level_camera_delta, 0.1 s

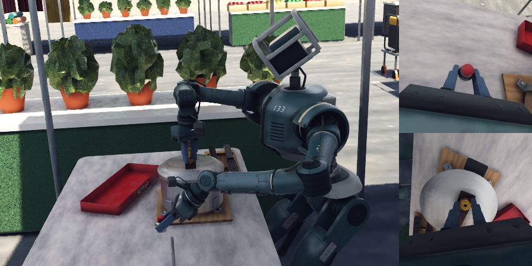R -62 592 1628, 0 100 1, -80 1 -61, 24. L -151 713 1386, -74 67 7, 9 0 100, 31. Base. Camera 793, -1 30 96, 100 5 0

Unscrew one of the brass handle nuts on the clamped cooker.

R500499499499443499476 L500500500500500500469 B500500500
